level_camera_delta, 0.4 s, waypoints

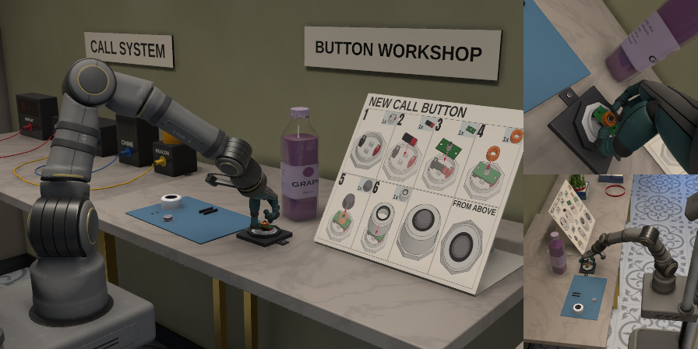R 2 487 1338, 3 100 1, 63 -3 78, 17, tips 14 18 90, 14 60 91, 5 36 62. Base. Camera 513, 0 26 96, 100 1 0

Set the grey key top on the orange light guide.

R498484501499500503501t500498500i500502500m500500500 B500500500
